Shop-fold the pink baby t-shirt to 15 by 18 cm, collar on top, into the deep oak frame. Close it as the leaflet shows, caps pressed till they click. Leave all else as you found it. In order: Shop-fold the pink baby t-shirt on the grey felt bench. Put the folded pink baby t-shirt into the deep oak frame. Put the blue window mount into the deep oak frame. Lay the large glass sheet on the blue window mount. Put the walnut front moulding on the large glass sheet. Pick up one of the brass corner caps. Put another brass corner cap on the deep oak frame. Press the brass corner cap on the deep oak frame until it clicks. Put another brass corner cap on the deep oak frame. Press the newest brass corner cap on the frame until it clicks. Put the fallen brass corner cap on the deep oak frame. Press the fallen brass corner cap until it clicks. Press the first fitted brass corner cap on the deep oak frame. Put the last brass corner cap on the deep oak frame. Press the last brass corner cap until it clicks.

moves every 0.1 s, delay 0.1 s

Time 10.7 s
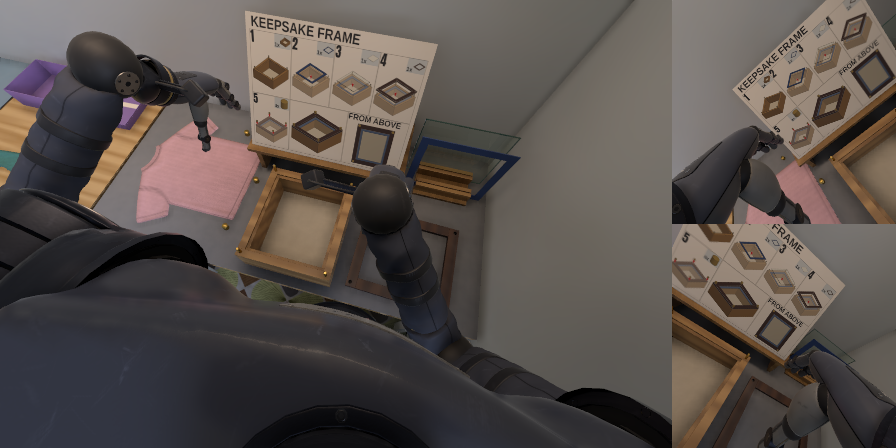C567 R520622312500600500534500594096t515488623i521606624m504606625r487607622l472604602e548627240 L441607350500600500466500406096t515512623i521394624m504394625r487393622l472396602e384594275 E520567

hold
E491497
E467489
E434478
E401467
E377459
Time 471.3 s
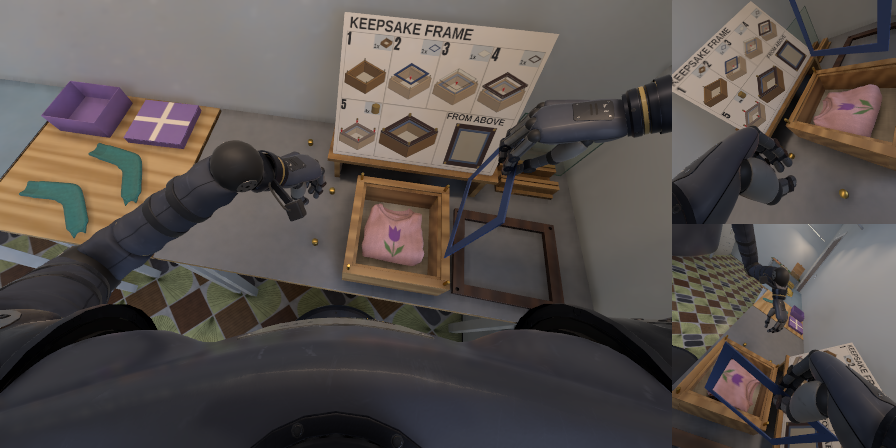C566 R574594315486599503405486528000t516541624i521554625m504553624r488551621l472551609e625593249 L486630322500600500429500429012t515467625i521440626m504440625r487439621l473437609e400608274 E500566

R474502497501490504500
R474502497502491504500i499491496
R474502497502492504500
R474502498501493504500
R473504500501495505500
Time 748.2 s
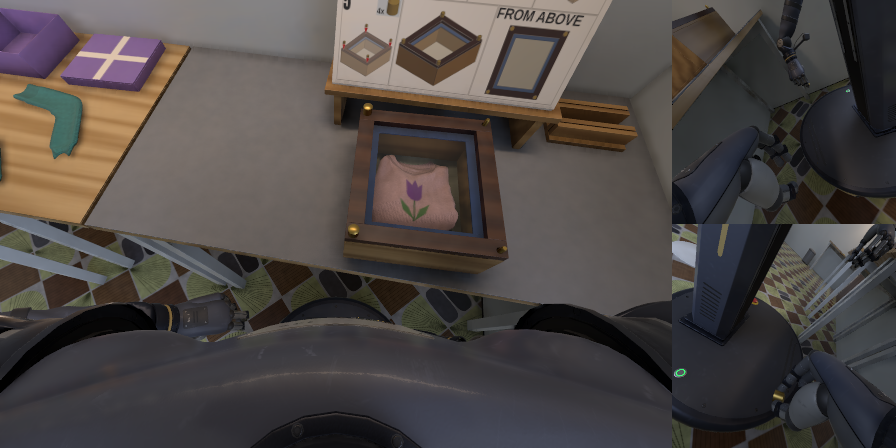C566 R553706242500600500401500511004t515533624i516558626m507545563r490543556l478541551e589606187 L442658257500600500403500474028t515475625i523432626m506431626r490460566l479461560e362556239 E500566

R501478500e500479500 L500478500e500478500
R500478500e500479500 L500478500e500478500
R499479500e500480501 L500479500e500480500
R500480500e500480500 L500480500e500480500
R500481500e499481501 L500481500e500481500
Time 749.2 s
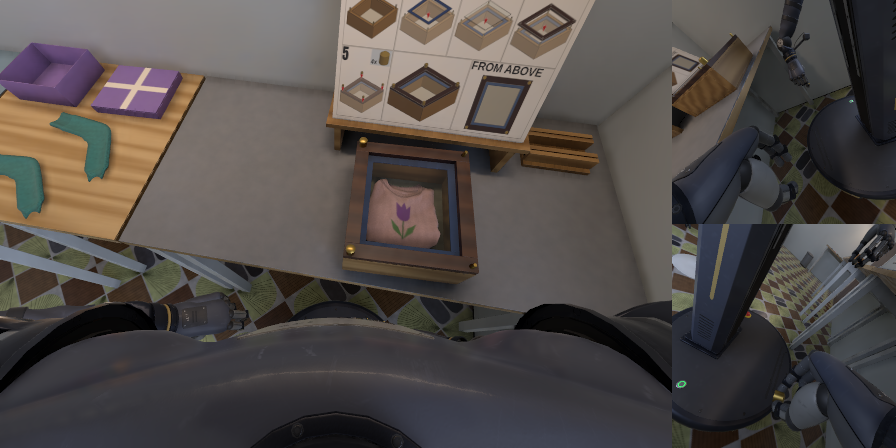C566 R553705242500600500401500510004t515532624i516558626m507545563r490543556l478541551e589605186 L442656257500600500403500474028t515475625i523432626m506431626r490460566l479461560e362555239 E500566

R500481500e500481501 L500481500e500481500
R500481500e500481501 L500481500e500481500
R500481500e500480501 L500481500e500481500
R500480500e499480501 L500480500e500480500
R500481500e499481501 L500482500e500482499
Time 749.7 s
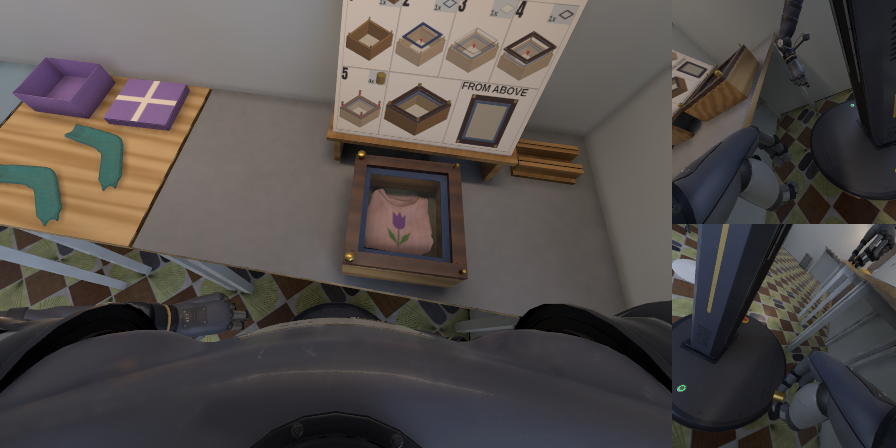C566 R553706242500600500401500511004t514532624i516558626m507545563r490543556l478541551e589605187 L442657257500600500403500474028t515475625i523432626m506431626r490460566l479461560e362555239 E500566

R500486500t502512496e498484502 L500486500e500486499
R500493500e498491502 L500492500
hold
hold
hold
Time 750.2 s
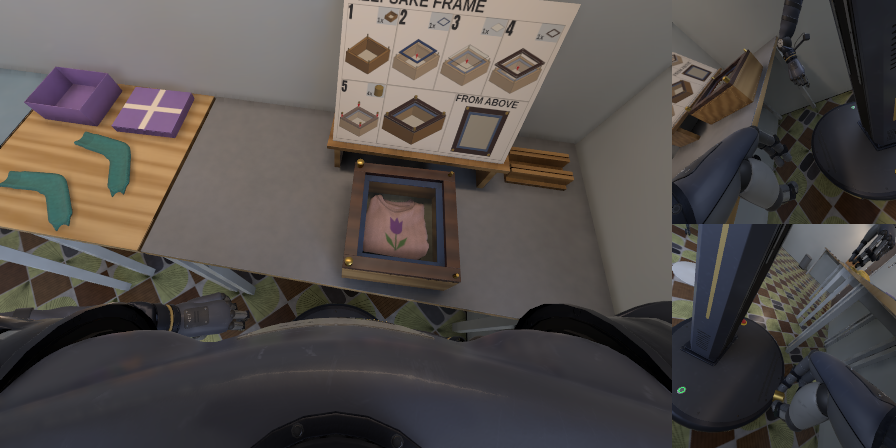C566 R553708242500600500401500511004t515533624i516558626m507545563r490543556l478541551e588605187 L442659257500600500403500474028t515475625i523432626m506431626r490460566l479461560e362555239 E500566

hold
R502495499
R505491499500499500500
R507486499
R509482498
R511479497500499501500
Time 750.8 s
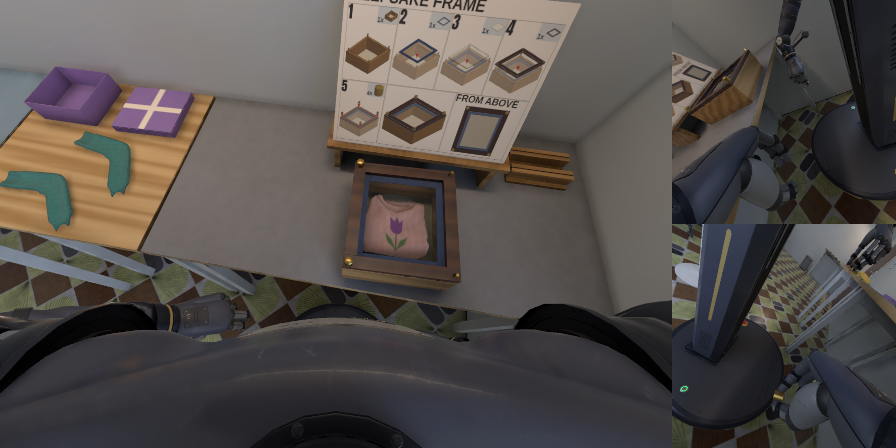C566 R555704241500600500400500510004t515533624i516558626m507545563r490543556l478541551e590603186 L442658257500600500403500474028t515475625i523432626m506431626r490460566l479461560e362555239 E500566

R512478497
R513477498500499500500
R512477497500499500500e510483493
R512477498501498500500e509483493
R512476499502498500500
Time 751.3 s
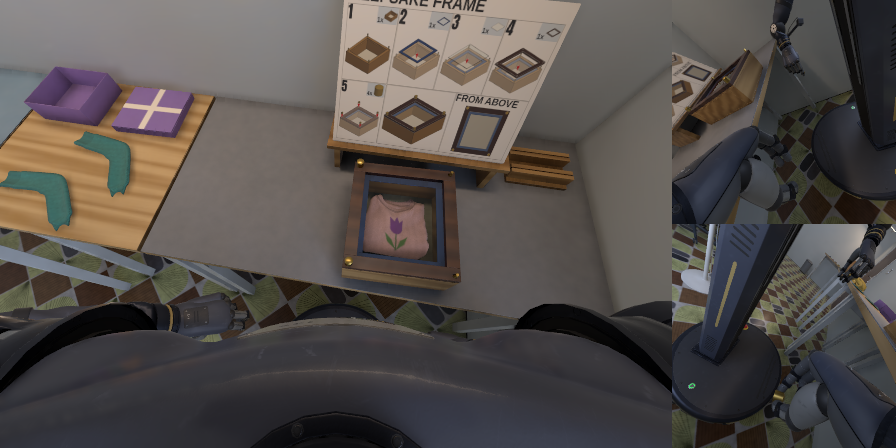C566 R561692240500600501400500508004t515533624i516558626m507545563r490543556l478541551e597594182 L442658257500600500403500474028t515475625i523432626m506431626r490460566l479461560e362555239 E500566

R512476500504498500500
R511477500505498500500
R510477501506497500500
R509477502506497500500e501483491
R509478503506497500500e479495482
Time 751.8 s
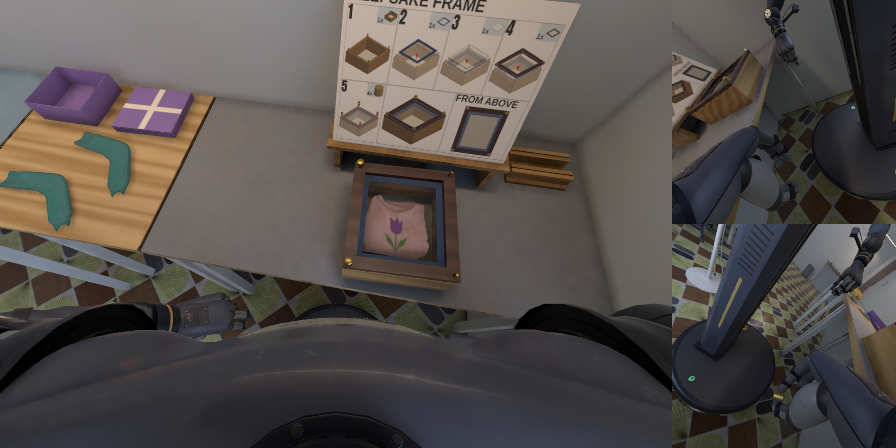C566 R567679240499600508400499504004t515533624i516558626m507545563r490543556l478541551e602583179 L442658257500600500403500474028t515475625i523432626m506431626r490460566l479461560e362555239 E500566

R509479503506497501500e464504478
R508480502506497501500e463506482
R508480501505497500500e470504487
R508481502505497500500e476503491
R507481503505497501500e481502493
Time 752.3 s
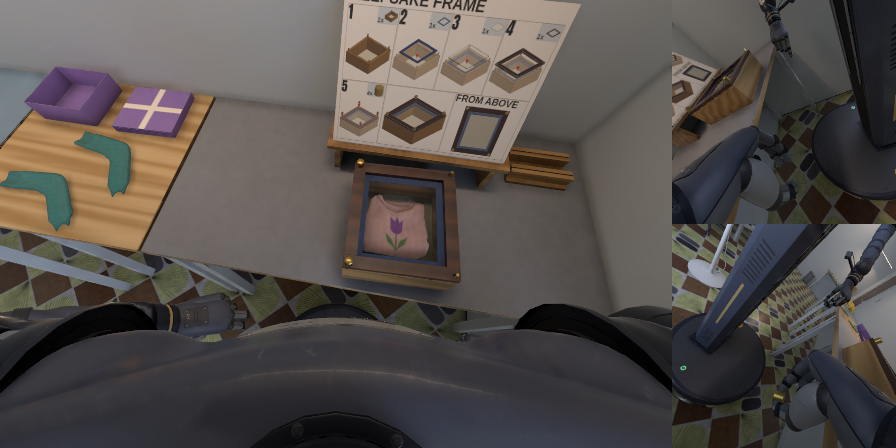C566 R572667242498598519400498498004t515533624i516558626m507545563r490543556l478541551e588582170 L442658257500600500403500474028t515475625i523432626m506431626r490460566l479461560e362555239 E500566

R506481504506497501500e485502495
R506482504506496501500e488502496
R505483504506496501500e490502498
R505483506507496501500e489504499
R504483506507496501500e488506499
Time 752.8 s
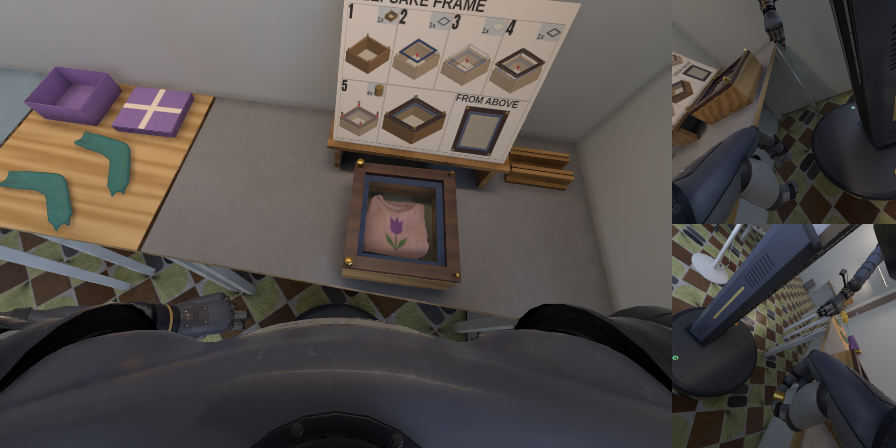C566 R575657244494595530400497491004t515533624i516558626m507545563r490543556l478541551e580583167 L442658257500600500403500474028t515475625i523432626m506431626r490460566l479461560e362555239 E500566

R503484506508496502500e493504500
R503484506508495502500e499500500
R503485507508495502500e503498500
R503486508508495502500
R502486508508495502500
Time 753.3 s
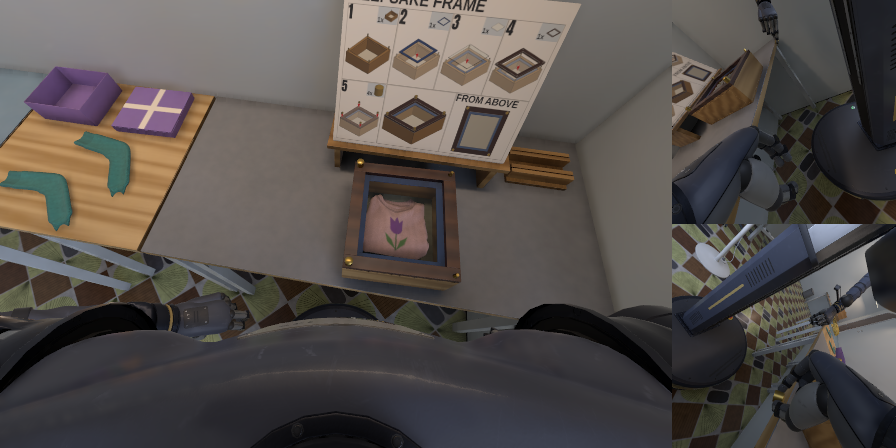C566 R577648248488590543402496482004t515533624i516558626m507545563r490543556l478541551e577584167 L442658257500600500403500474028t515475625i523432626m506431626r490460566l479461560e362555239 E500566

R501486508509495502500
R499487508509495502500
R499488509509495502500e496510504
R498489510508495503500e491518507
R497490511508495503500e495515508
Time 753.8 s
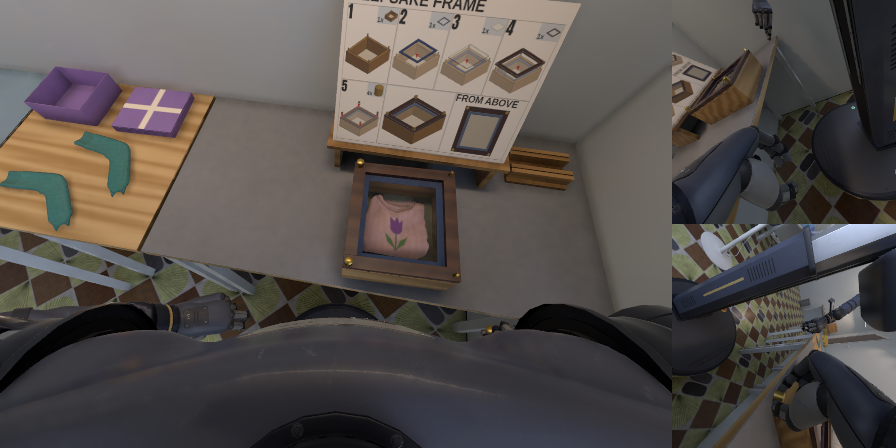C566 R577640253480581555404496472004t515533624i516558626m507545563r490543556l478541551e578585168 L442658257500600500403500474028t515475625i523432626m506431626r490460566l479461560e362555239 E500566

R496490511508495503500e502509507
R497490511508494503500
R497491511508494503500
R496492511508494503500
R495492511508494503500e500513509
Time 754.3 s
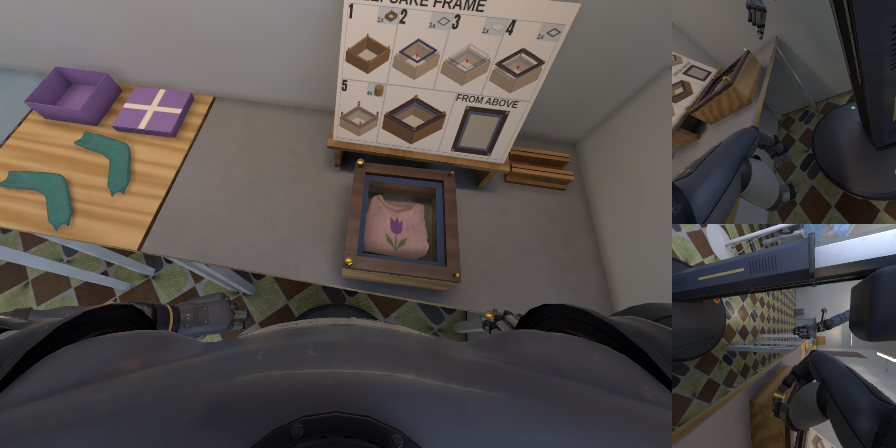C566 R574635259470571564408495462004t515533624i516558626m507545563r490543556l478541551e579591171 L442658257500600500403500474028t515475625i523432626m506431626r490460566l479461560e362555239 E500566

R495492511508494503500e499515510
R495492511508494503500
R495492512508494503500
R495493513508494503500
R493493513507494504500
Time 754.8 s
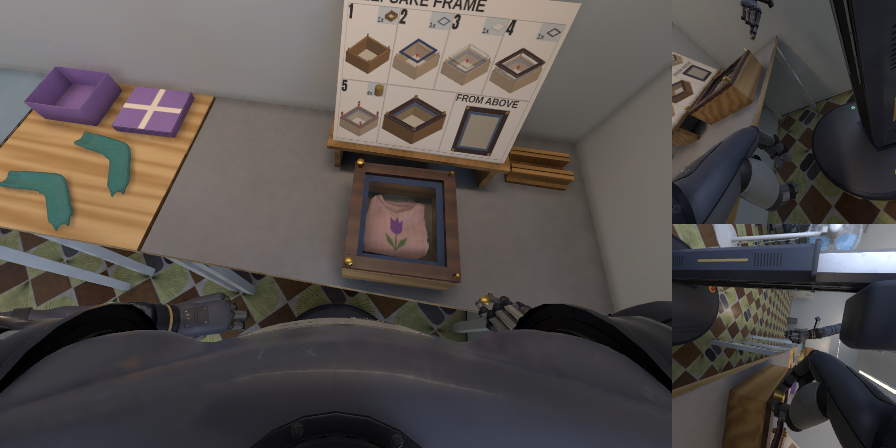C566 R571630266459559569413497451004t515533624i516558626m507545563r490543556l478541551e580597176 L442658257500600500403500474028t515475625i523432626m506431626r490460566l479461560e362555239 E500566

R492493514507494504500
R489495516507494504500
R487496517507494505500t503511497
R488498515505495505500
R491499512503496503500
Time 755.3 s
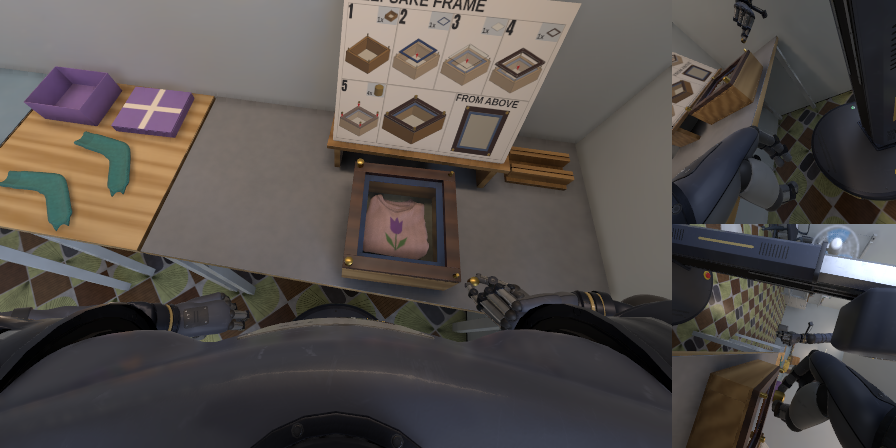C566 R566626274447546571419498441004t515533624i516558626m507545563r490543556l478541551e584604184 L442658257500600500403500474028t515475625i523432626m506431626r490460566l479461560e362555239 E500566

R493500509502498502500
R495502505t500512497
R498502502
hold
hold
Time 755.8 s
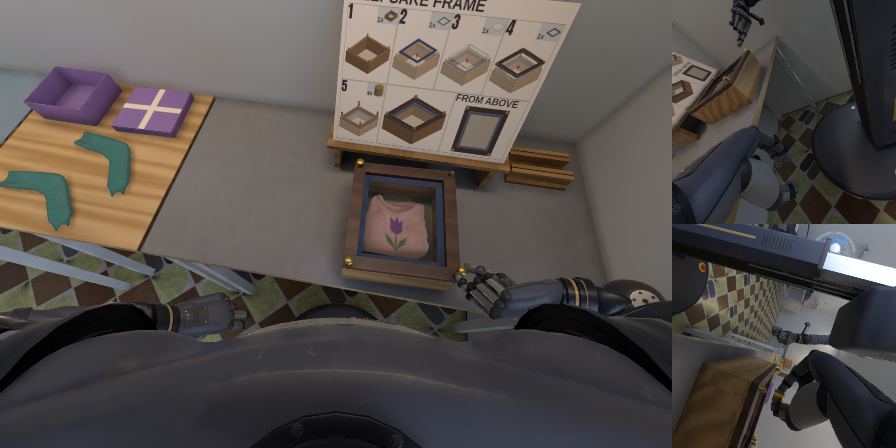C566 R562627278443542571422497438004t516533624i516558626m507545563r490543556l478541551e585607188 L442658257500600500403500474028t515475625i523432626m506431626r490460566l479461560e362555239 E500566

hold
hold
R500501500500500499500
R500502499
R500502499499500499500
R500502499499500499500
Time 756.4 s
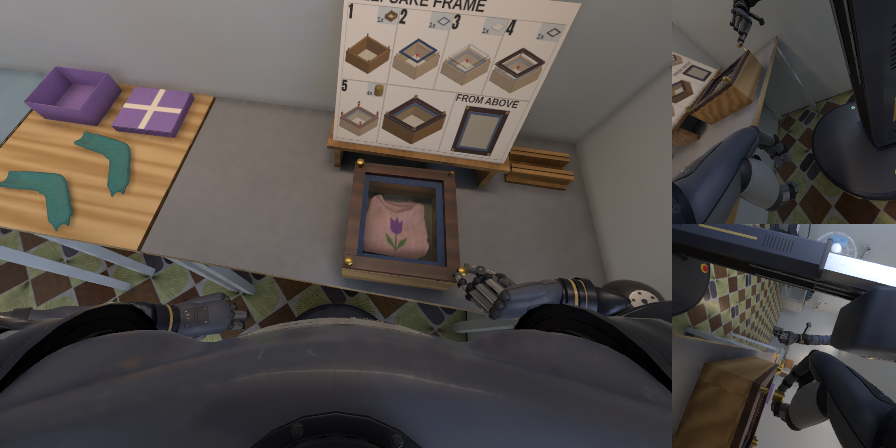C566 R562627278443542571421498438004t516533624i516558626m507545563r490543556l478541551e585607187 L442658257500600500403500474028t515475625i523432626m506431626r490460566l479461560e362555239 E500566

R500503499499500498500
hold
R499502499500500499500
R499501500500500499500
R500501500
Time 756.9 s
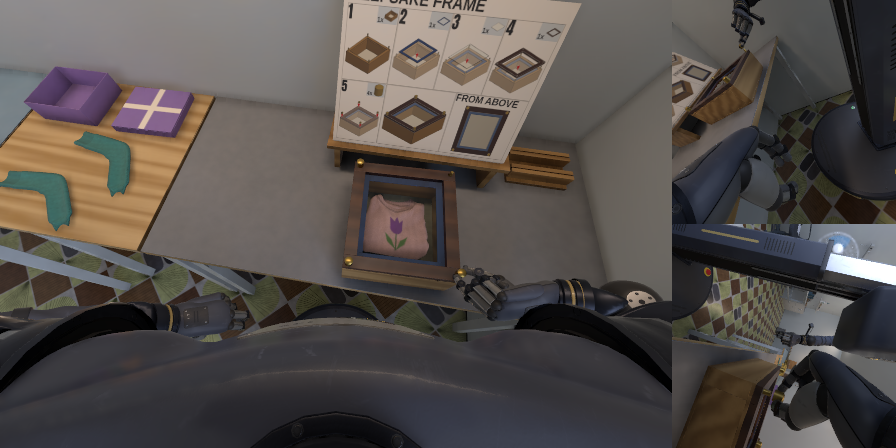C566 R562629277444545570421499438004t516533624i516558626m507545563r490543556l478541551e585607187 L442658257500600500403500474028t515475625i523432626m506431626r490460566l479461560e362555239 E500566

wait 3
R500500500
R500501500
R500502500
R500502500t500512496
R500502500
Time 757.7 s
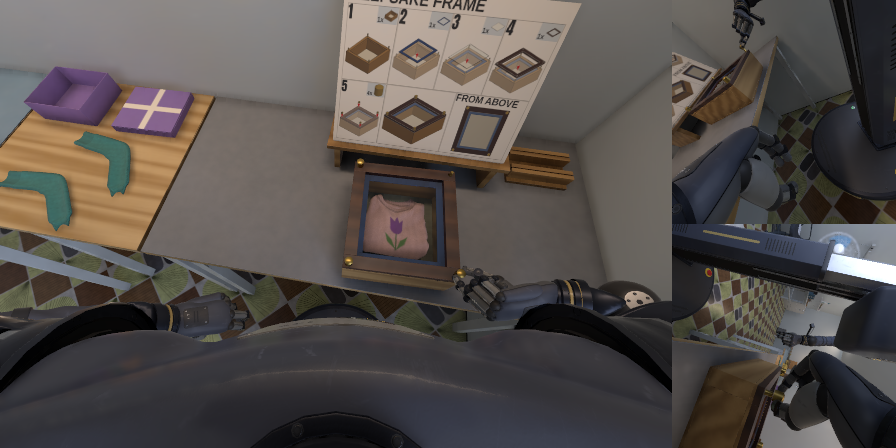C566 R562629277444545570421499438004t516533624i516558626m507545563r490543556l478541551e584607187 L442658257500600500403500474028t515475625i523432626m506431626r490460566l479461560e362555239 E500566

R500503500
R500503500
R500502500
hold
R500501500
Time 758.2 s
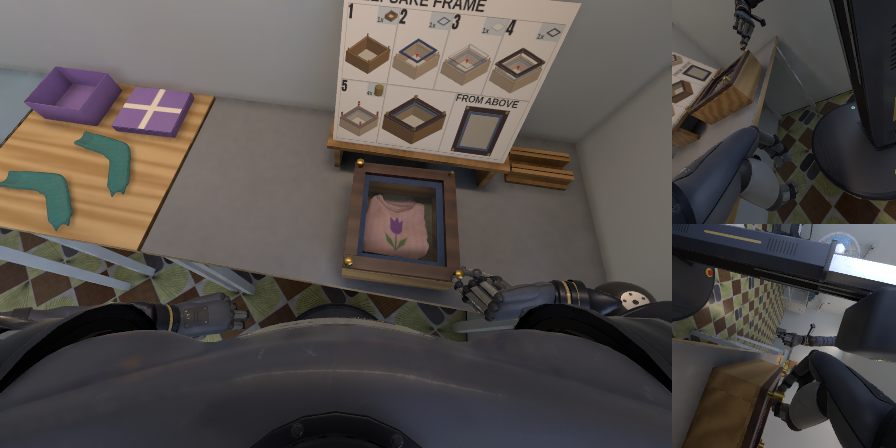C566 R562631277444545570421499438004t515533624i516558626m507545563r490543556l478541551e584607187 L442658257500600500403500474028t515475625i523432626m506431626r490460566l479461560e362555239 E500566

hold
hold
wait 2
R500501500
R500502500
R500502500
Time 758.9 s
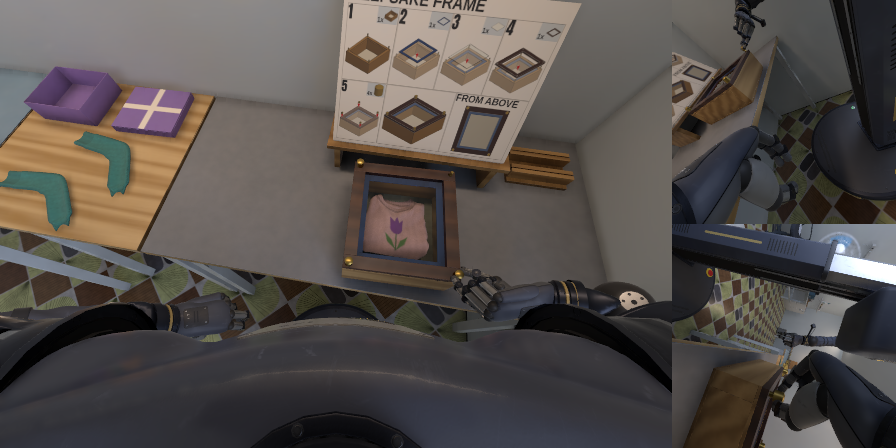C566 R562631277444545570421499438004t515533624i516558626m507545563r490543556l478541551e584607187 L442658257500600500403500474028t515475625i523432626m506431626r490460566l479461560e362555239 E500566

R500502500
R500502500
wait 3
Rt500506498i501494498
Rt501500500i500499500
Rt500499500i500501500
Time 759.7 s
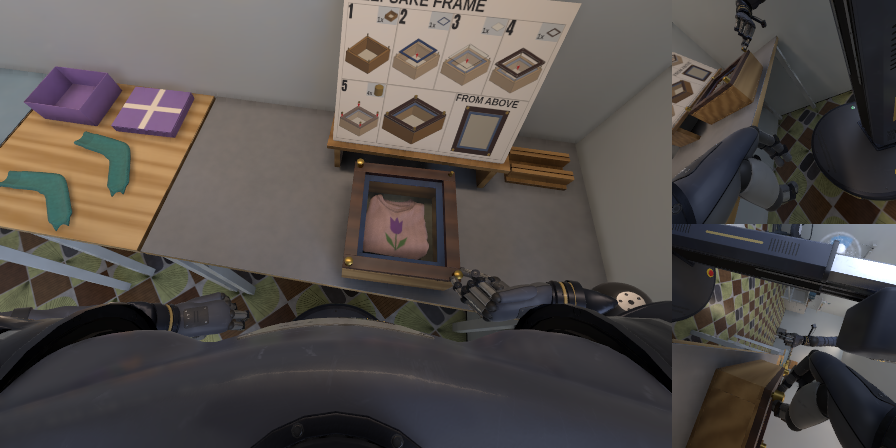C566 R562632277444545570421499438004t515533624i516559626m507545563r490543556l478541551e584607187 L442658257500600500403500474028t515475625i523432626m506431626r490460566l479461560e362555239 E500566

Rt500497500i500503500
Rt500497500i500504500
Rt500492500i499509500m500500502r500499502l500499501
Rt500494500m500497504r500500504l500498505
Rt500497500m500500505r500499504
